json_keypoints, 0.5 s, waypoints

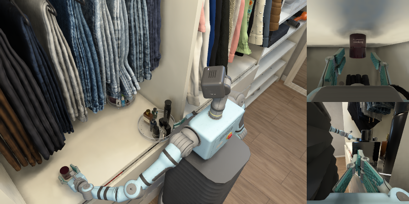R 263 -31 72, 29 96 4, 96 -29 0, 0. L 454 639 65, 91 7 -40, -8 100 -1, 72. Camera -326 766 1377, 48 -47 -74, -69 -72 2
{"right": {"points": [227.5, -145.3, 68.0, 253.1, -27.8, 72.3, 272.2, -33.7, 72.3]}, "left": {"points": [344.6, 630.4, 112.7, 450.7, 684.3, 64.3, 457.7, 592.8, 64.8]}}

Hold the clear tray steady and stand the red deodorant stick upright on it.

{"right": {"points": [227.9, -145.9, 67.1, 253.5, -28.3, 71.2, 272.6, -34.2, 71.2]}, "left": {"points": [371.7, 632.8, 103.2, 477.7, 686.1, 53.9, 484.2, 594.6, 54.2]}}
